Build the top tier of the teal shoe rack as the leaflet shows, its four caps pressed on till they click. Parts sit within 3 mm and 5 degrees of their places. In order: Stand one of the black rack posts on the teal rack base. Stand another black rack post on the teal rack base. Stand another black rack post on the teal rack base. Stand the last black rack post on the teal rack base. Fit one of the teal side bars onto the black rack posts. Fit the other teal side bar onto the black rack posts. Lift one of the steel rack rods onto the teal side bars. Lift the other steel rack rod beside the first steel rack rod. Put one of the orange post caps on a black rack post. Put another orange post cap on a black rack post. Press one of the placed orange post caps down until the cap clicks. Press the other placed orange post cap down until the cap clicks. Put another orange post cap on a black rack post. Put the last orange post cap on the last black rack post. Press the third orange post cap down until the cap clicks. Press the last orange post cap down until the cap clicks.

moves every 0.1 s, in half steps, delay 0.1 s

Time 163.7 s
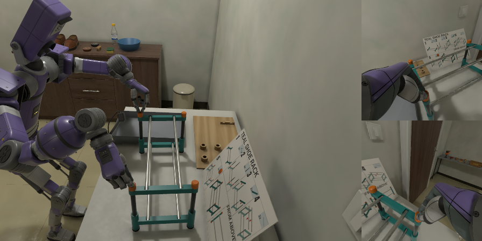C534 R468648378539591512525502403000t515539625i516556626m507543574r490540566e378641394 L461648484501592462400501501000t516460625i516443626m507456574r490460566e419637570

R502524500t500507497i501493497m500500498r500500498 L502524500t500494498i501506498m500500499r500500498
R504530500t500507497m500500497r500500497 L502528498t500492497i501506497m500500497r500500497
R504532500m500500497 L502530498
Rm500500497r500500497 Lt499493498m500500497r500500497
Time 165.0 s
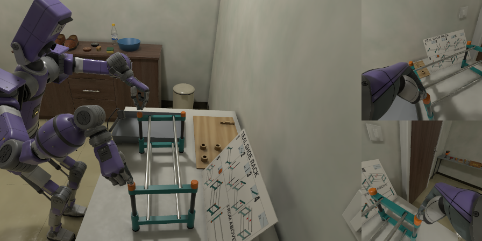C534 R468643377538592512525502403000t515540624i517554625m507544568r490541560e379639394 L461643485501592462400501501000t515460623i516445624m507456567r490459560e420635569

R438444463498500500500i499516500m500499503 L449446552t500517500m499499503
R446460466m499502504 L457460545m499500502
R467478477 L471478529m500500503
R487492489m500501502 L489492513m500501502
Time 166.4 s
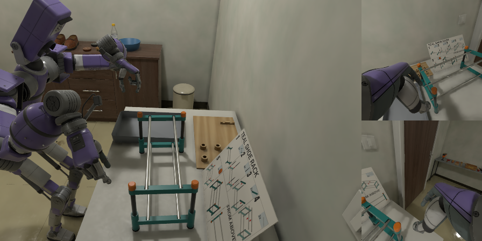C534 R455630370538592511525501403028t514517625i515577625m506543575r490540566e372634389 L450629496501592462400501501029t515483624i515423625m506457574r490460566e418628577

hold
hold
hold
hold
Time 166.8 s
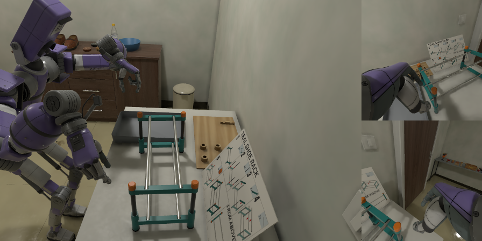C534 R455630370538592511525501403028t514517625i515577625m506543575r490540566e372634389 L450629496501592462400501501029t515483624i515423625m506457574r490460566e418628577

done
